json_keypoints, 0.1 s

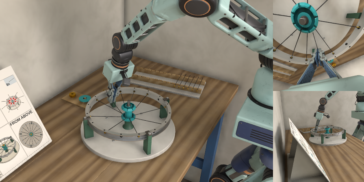R 584 100 87, 28 -12 -95, 38 92 0, 0. Base. Camera -19 967 752, 42 -75 -51, -86 -51 3
{"arm": {"points": [549.9, 113.9, 201.2, 579.9, 90.6, 87.0, 587.6, 109.2, 86.9]}, "base": [0.0, 0.0, 0.000]}

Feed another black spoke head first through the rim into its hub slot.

{"arm": {"points": [567.7, 106.4, 211.0, 579.9, 90.4, 92.2, 587.5, 108.9, 92.2]}, "base": [0.1, 0.0, 0.000]}
